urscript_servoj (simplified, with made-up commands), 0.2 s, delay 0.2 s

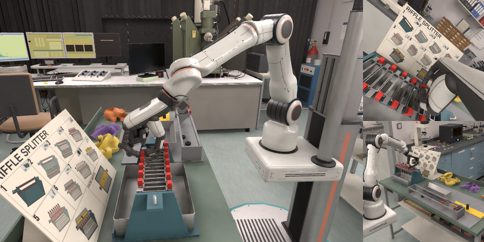R joints -32 17 97 -43 42 39, 652 305 143, 2 -1 -100, 100 4 2, 4, tips 24 47 154, 26 81 157, 9 64 90, -14 59 80, -31 59 73. Torso joints 436. Base. Camera 555 970 509, -4 -94 -35, -100 4 1
servoj([-0.5543, 0.2993, 1.6867, -0.7443, 0.7377, 0.6793])
rq_move(247)
set_thumb([0.024, 0.047, 0.154])
set_index([0.026, 0.081, 0.157])
set_middle([0.009, 0.064, 0.090])
set_ring([-0.014, 0.059, 0.080])
set_little([-0.031, 0.059, 0.073])
set_torso([0.436])
set_base([0.000, 0.000, 0.0000])

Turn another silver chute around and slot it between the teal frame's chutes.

rq_move(221)
set_thumb([0.024, 0.037, 0.156])
set_index([0.024, 0.090, 0.157])
set_middle([0.008, 0.062, 0.104])
set_ring([-0.014, 0.057, 0.088])
set_little([-0.031, 0.057, 0.081])
